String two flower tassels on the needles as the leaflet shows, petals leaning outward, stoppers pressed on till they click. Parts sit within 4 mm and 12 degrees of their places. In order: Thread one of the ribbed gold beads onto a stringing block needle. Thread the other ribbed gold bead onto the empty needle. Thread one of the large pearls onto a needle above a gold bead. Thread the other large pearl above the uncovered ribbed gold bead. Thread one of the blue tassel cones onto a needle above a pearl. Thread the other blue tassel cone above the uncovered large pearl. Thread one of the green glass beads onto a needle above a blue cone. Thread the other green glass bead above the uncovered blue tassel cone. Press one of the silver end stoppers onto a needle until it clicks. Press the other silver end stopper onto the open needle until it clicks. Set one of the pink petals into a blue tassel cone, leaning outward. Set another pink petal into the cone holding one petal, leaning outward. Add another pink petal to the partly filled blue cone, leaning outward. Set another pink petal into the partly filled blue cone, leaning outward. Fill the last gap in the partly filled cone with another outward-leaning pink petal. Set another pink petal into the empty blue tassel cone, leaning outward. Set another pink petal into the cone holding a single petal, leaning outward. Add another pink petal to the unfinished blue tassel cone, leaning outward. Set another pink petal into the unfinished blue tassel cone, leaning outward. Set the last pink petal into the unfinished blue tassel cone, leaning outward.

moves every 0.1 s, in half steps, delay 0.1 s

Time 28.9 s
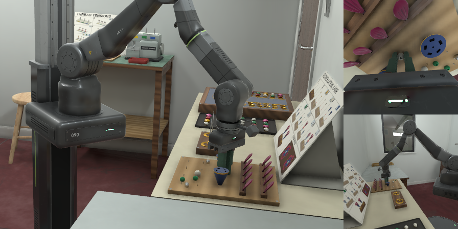C516 R546632580500600500431500428016e501505625

R497446508
R496440518500496502500
R498446544500490502500
R497458573500484500500
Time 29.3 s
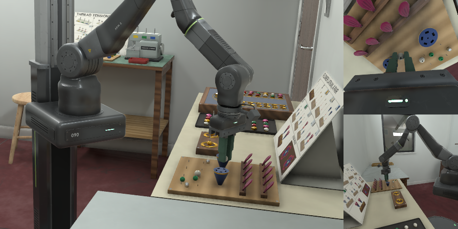C516 R546621583500600500432500427016e497500628

R497464597500480500500
R496464609500478500500
R494464615500476500500
R494466615502476500500
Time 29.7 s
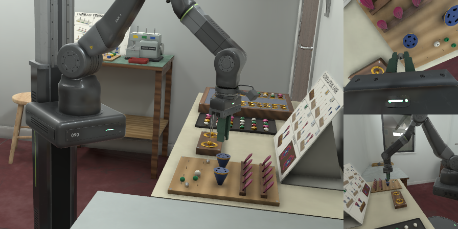C516 R545614605500600499444499417016e493490641

R496466615502476500500
R496466615502476500500
R494468615500476500500
R495472617500476500500
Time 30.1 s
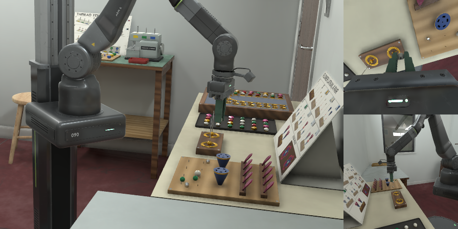C516 R545606630500600499461500408016e487482656

R495476617502476500500
R494484613502476500500
R497498599502478500500
R497514579502484500500
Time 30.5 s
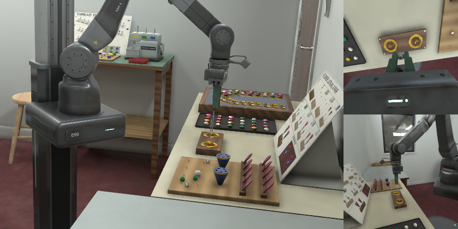C516 R544603658500600499480499402016e481477671

R498522544502492500500
R497522514500496500500
R498514500
hold
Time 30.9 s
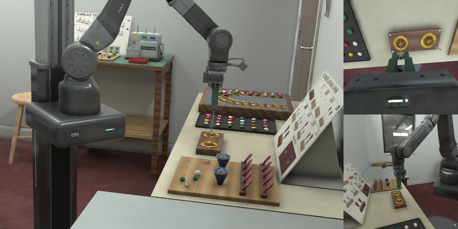C516 R544607664500600499484500401016e483479674

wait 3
R498500500
R498502500
R498506498
R498510498
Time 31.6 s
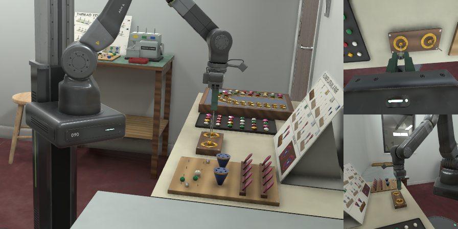C516 R544608664500600499484500401016e484479674

R498510500
R498508500
R498504500
hold
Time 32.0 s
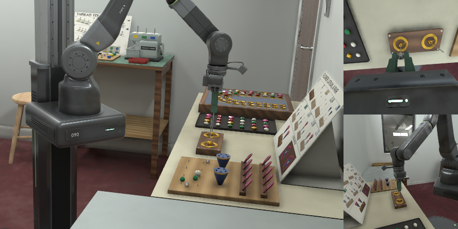C516 R544610664500600499484499401016e485480674

hold
R498522498
R498546498
R500562500
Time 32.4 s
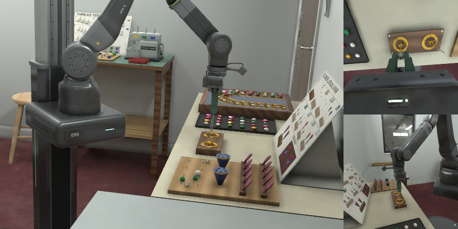C516 R544613664500600499484499401016e489483675

R500568500
R498554500
R498532500500500500510
R498514500
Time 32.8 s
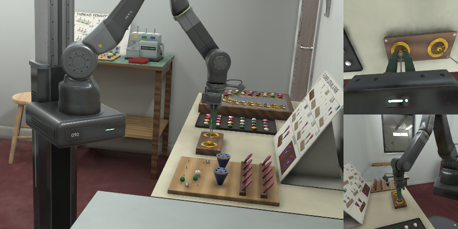C516 R544625664500600500484499401016e496488675

hold
hold
hold
hold
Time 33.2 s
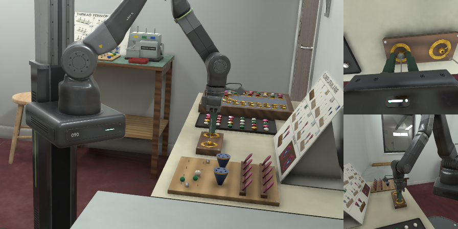C516 R544627664500600499484499401026e497489676

R498478498
R498454498
R498422500
R498400496500502500500
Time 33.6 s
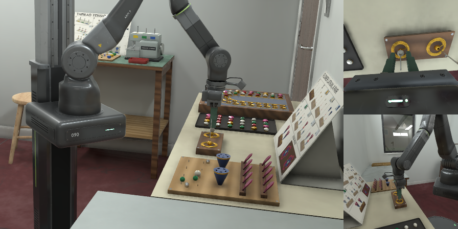C516 R544621664500600500484499401026e494487675

R491408469500510500500
R484436435500518500500
R481472403502528500500
R477496382500534500500
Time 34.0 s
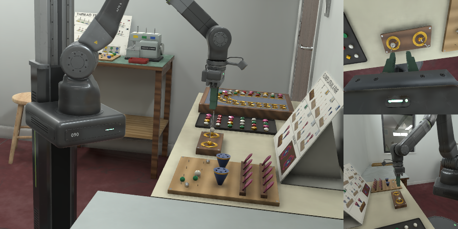C516 R541603651500600500471500404026e480477668

R474512374500536500500
R472518374500536500500
R472524374498536500500
R472530374498536500500
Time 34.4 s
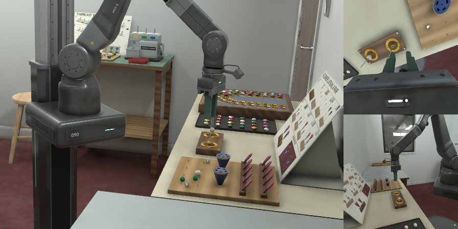C516 R536606627500600501449501414026e481478657

R473532376498536500500
R473536376498536500500
R475538378498536500500
R475538382498534500500
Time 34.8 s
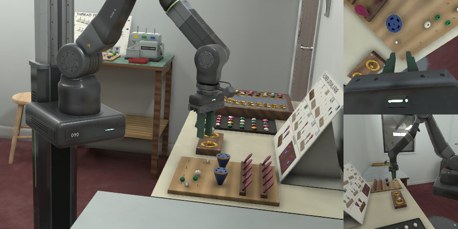C516 R531614599500600500428500431026e485484642

R478542396498530500500
R482548417498524500500
R490542453500514500500
R494532480500506500500
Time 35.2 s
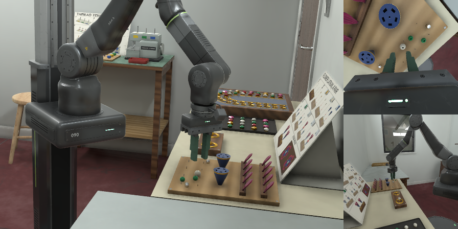C516 R527624578500600501415500448026e489495624

R498516496
R498504500
hold
hold
R500516502
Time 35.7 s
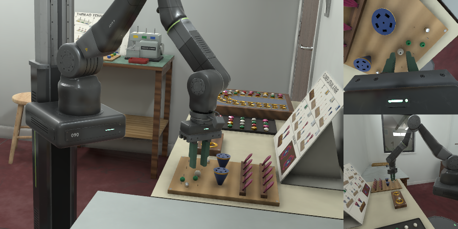C516 R526627577500600500414500449026e490496623

R500532502
R500530500
R498520500
hold
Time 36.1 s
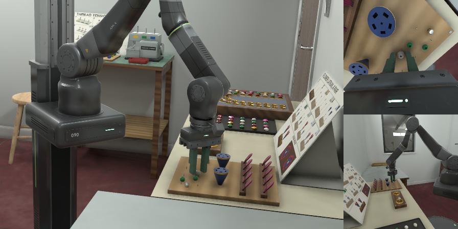C516 R527632577499600500414500448026e493499621

R498502500
hold
R498498500500500498474
hold
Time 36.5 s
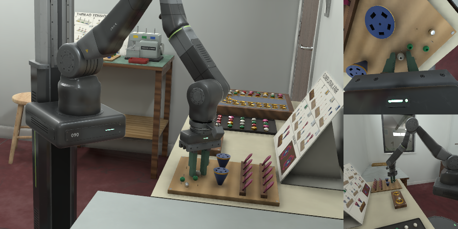C516 R527633577500600500414500448026e493500621

hold
R498500502
hold
hold
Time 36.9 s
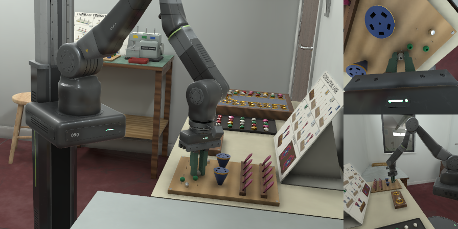C516 R527633577500600500414500448016e493500621

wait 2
R498480502
R501458510500496500500
R508438541498484500500
R515428575500470500500
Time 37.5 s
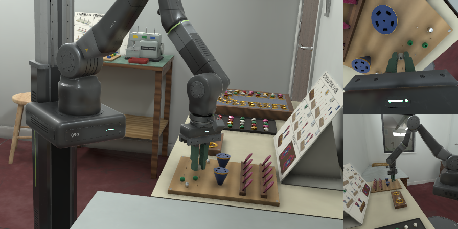C516 R527625581500600500417500444016e490494626

R519434601500458500500
R523446614500454500500
R523452620500452502500
R523454620502450502500
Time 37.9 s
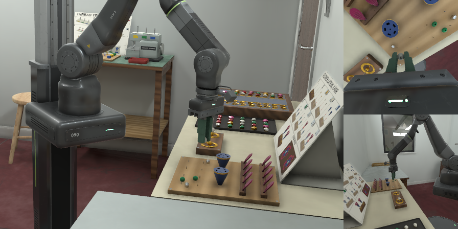C516 R532614602500600499437499423016e486486639

R525454618502450500500
R523458616502452500500
R520470609502456500500
R519486593502462500500
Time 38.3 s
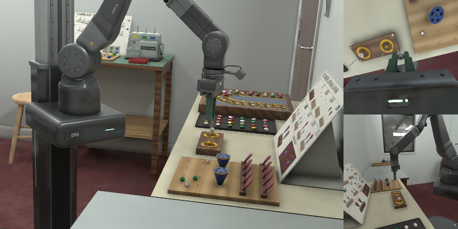C516 R538604630500600499473499404016e481478658

R511506557502476500500
R504520524500490500500
R500516504
R498506500
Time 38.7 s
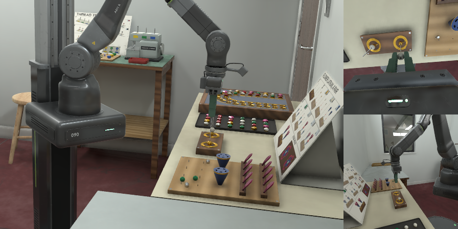C516 R540607638499600499484499401016e482479662

hold
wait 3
R498500498
R498504498
R498508500
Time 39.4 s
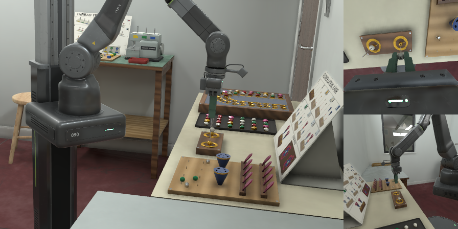C516 R540607638500600499484499401016e483479661

R498510500
R498508500
R498506500
hold
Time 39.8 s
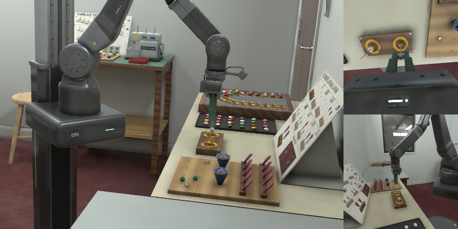C516 R540609638500600500484499401016e485480661

hold
hold
R498520500
R498544500
R498564500
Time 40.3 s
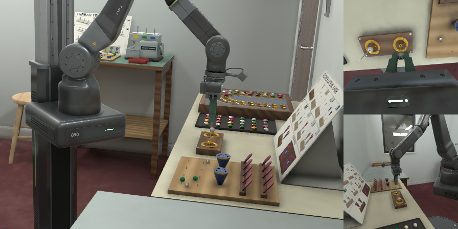C516 R540613638500600499484499401016e488482661

R498570500502500498500
R498554500
R498532500500500500510
R498512500
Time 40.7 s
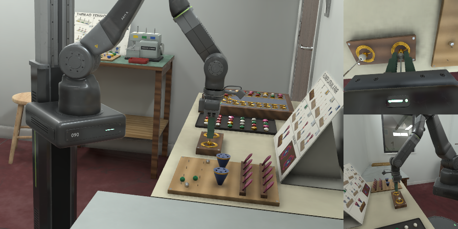C516 R540625638500600500484500401016e496488660

R498502500
hold
hold
hold
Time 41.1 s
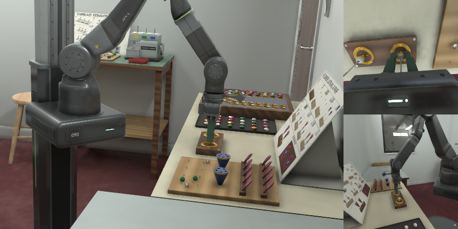C516 R540627638500600500484500401026e497489660

hold
hold
R498478500
R498454500
R498422500
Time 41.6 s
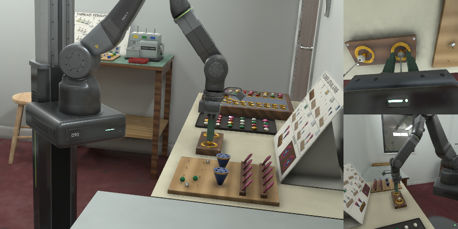C516 R540622638500600500484500401026e494486660

R497402494
R501416470
R506448439500500500526
R511488405
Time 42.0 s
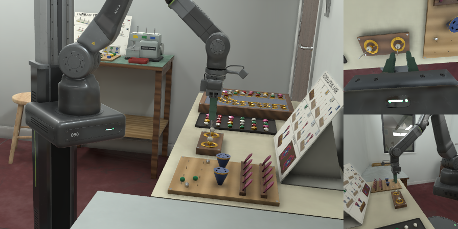C516 R541605631500600500484500401026e483479658

R513516382
R515532374
R515536378
R512542392
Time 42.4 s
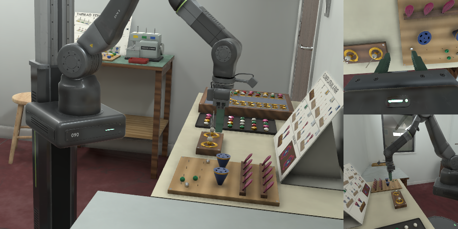C516 R544611605500600501484501401052e491487643

R508546415
R503540449
R500530480
R500516496
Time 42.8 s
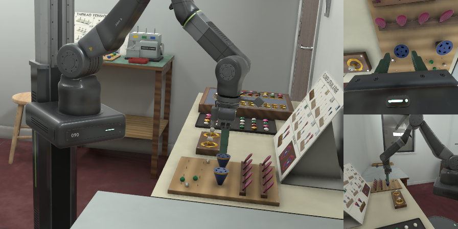C516 R546619593500600501484501401052e495494635

hold
hold
hold
R498512500
R498526500
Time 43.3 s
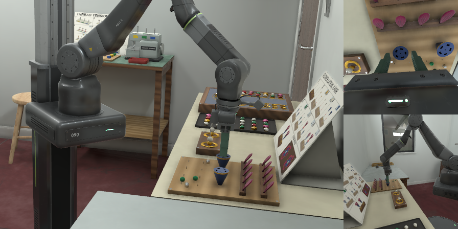C516 R546621592500600500484500401052e497496634

R498528500
R496520500
R498508500
R498502500
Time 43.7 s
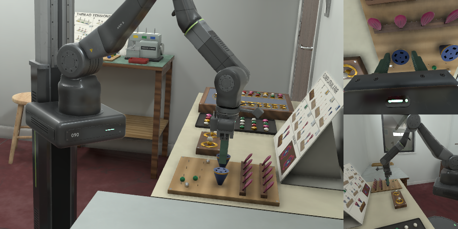C516 R546627592500600500484500401052e499499633

hold
R498498502500500500483
hold
R498498500
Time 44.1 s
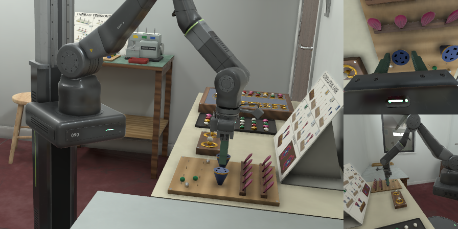C516 R546627592500600500484500401042e499499633

hold
hold
hold
R498480500
R496456504
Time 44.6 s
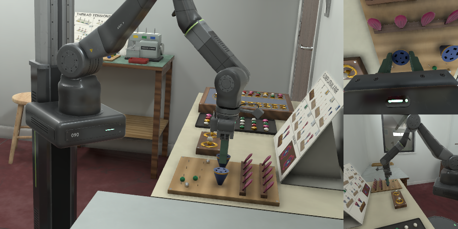C516 R546625592500600500484500401040e499498633

R496428524
R497414551500498500500
R496420583500496500500
R494434605500496500500
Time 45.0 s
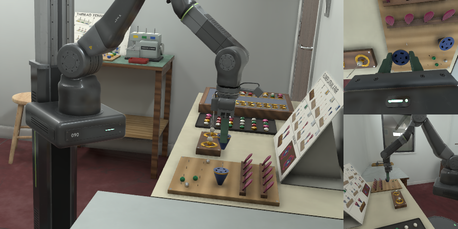C516 R546611600500600500485500401040e493490639

R495446617
R495454621502496500500
R495462623502496500500
R493468625500496500500
